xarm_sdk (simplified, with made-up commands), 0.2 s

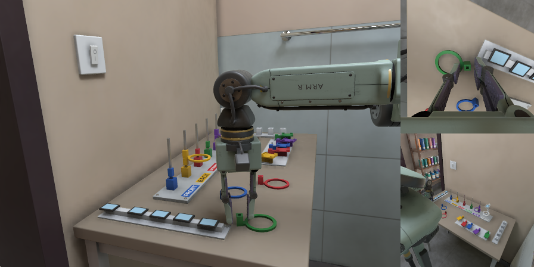R 541 406 33, 0 0 -100, 91 41 0, 30. Base. Camera 364 935 324, 42 -88 -22, -90 -42 -5
arm.set_servo_cartesian([541.0, 405.8, 32.7, -179.8, 0.0, 114.1])
arm.set_gripper_position(214)
base.move(0.0, 0.0, 0.0)

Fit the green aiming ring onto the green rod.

arm.set_servo_cartesian([541.1, 405.8, 27.2, -179.8, 0.0, 114.6])
arm.set_gripper_position(1)
